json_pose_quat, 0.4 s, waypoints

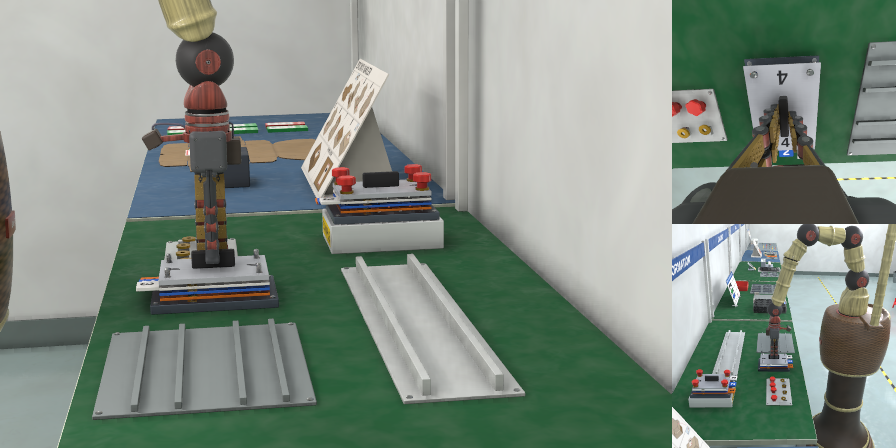R 478 57 877, -1 0 -100, -1 -100 0, 14. Base. Camera 469 -1563 1277, 12 97 -22, 99 -12 -2
{"arm": {"position": [0.478, 0.057, 0.877], "rotation": [0.001, -1.000, 0.005, 0.005], "gripper": 0.014}, "base": [0.000, 0.000, 0.000]}

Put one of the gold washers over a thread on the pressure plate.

{"arm": {"position": [0.479, 0.057, 0.876], "rotation": [0.000, -1.000, 0.005, 0.004], "gripper": 0.028}}
